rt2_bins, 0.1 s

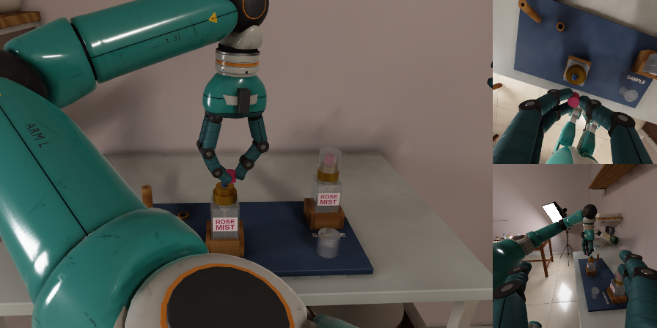R 456 -84 322, -14 99 -7, 99 14 2, 126, tips 0 -75 146, 12 74 147, -12 74 147. L 479 288 172, -2 5 -100, 45 -89 -5, 7, tips 0 14 146, 12 -11 147, -12 -10 147. Base. Camera -45 196 430, 90 12 -42, 14 -99 2

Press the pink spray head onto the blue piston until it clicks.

0 128 128 128 128 128 128 0 128 128 128 128 128 128 128 128 128 128 128 128 128 128 128 255 128 128 128 128 128 128 128 128 128 128 128 128
